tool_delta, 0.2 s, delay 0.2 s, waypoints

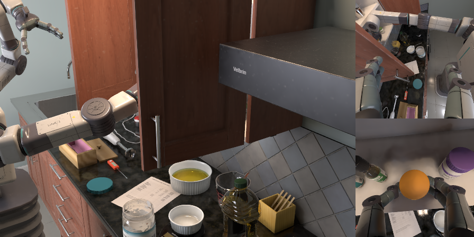R 91 556 1563, 55 77 33, 51 0 -86, 44, tips 0 -32 146, 12 28 147, -12 30 147. L -538 318 1572, 62 63 -46, -75 31 -59, 126, tips 0 75 145, 12 -74 147, -12 -74 147. Camera 1040, -1 38 92, 100 1 0

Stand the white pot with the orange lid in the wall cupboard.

R500499501500500500508t500495500i500507500m500505500 L499499500
